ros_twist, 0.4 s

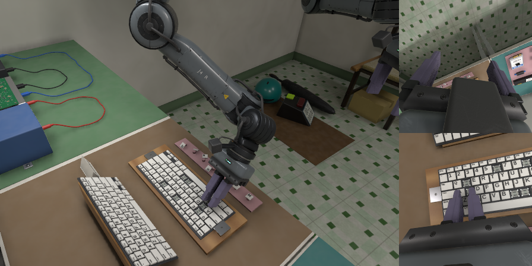R 302 -369 25, 0 -63 -77, -100 0 0, 15. L 462 9 248, 1 -10 -100, 77 -63 7, 94. Base. Camera 595 -657 569, -59 50 -63, 63 77 2

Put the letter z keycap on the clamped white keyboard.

right_twist: {linear: {x: 0.001, y: -0.002, z: -0.006}, angular: {x: 0.00, y: 0.00, z: 0.00}}
right_gripper: {position: 0.025}
left_twist: {linear: {x: 0.000, y: 0.000, z: 0.000}, angular: {x: 0.00, y: 0.00, z: 0.00}}
left_gripper: {position: 0.094}
cmd_vel: {linear: {x: 0.000, y: 0.000}, angular: {z: 0.000}}
